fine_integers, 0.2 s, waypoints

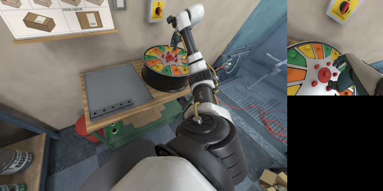R 470 -660 1058, 0 0 -100, 75 -66 0, 46, tips 15 16 124, 24 77 126, 6 77 125, -10 41 65, -22 39 60. Base. Head -40 49. Camera 93 -56 1371, 44 -42 -80, -63 -77 5
47027,-66009,105757,-28623,-12900,10,4627,1482,1610,12431,2407,7743,12564,604,7731,12531,-974,4053,6547,-2156,3876,5979,0,0,0,-6905,8508

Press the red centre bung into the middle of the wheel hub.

45414,-64035,109257,-29490,-10740,16,4728,1487,1528,12423,2397,7708,12519,600,7736,12527,-974,4057,6640,-2136,3867,5981,-21,-51,-2,-6893,8507
